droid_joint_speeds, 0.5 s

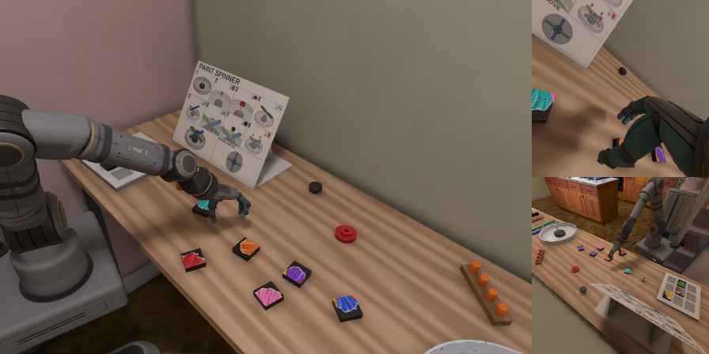R joints -81 -21 -89 132 -60 19 46, 448 -71 909, 1 1 -100, 99 -15 0, 56, tips 13 5 104, 17 74 105, 4 73 105. Torso joints 499. Base. Camera 139 -712 1556, 44 67 -60, 85 -53 2

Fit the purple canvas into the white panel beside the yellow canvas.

[-0.18, -1.16, -0.10, -0.98, 0.19, 0.72, -1.67, 0.30, 0.000, 0.000, 0.000, 0.000, 0.000, 0.000, 0.000, 0.000, 0.000, 0.000, 0.000, 0.000, 0.000]
